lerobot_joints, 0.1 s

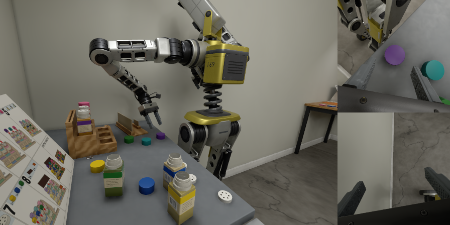R joints 142 -7 -132 135 -60 67 0, 254 -164 252, 12 -64 -76, -98 -19 0, 110. L joints 72 82 -122 131 87 -61 -107, 131 259 70, -45 -27 -85, -51 86 0, 66. Torso joints 488. Base. Camera -609 572 344, 86 -45 -25, -46 -89 4
{"right_j1.pos": 142.2, "right_j2.pos": -7.4, "right_j3.pos": -132.0, "right_j4.pos": 134.6, "right_j5.pos": -60.0, "right_j6.pos": 66.8, "right_j7.pos": 0.2, "right_grip.pos": 100, "left_j1.pos": 72.4, "left_j2.pos": 82.3, "left_j3.pos": -122.1, "left_j4.pos": 131.4, "left_j5.pos": 87.4, "left_j6.pos": -61.3, "left_j7.pos": -107.2, "left_grip.pos": 60, "t1.pos": 487.6, "forward.pos": 0.0, "left.pos": 0.0, "turn_left.pos": 0.0}

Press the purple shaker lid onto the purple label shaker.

{"right_j1.pos": 142.2, "right_j2.pos": -7.4, "right_j3.pos": -132.0, "right_j4.pos": 134.6, "right_j5.pos": -60.0, "right_j6.pos": 66.9, "right_j7.pos": 0.2, "right_grip.pos": 100, "left_j1.pos": 70.3, "left_j2.pos": 80.8, "left_j3.pos": -123.1, "left_j4.pos": 130.8, "left_j5.pos": 85.3, "left_j6.pos": -58.6, "left_j7.pos": -106.0, "left_grip.pos": 60, "t1.pos": 487.6, "forward.pos": 0.0, "left.pos": 0.0, "turn_left.pos": 0.0}
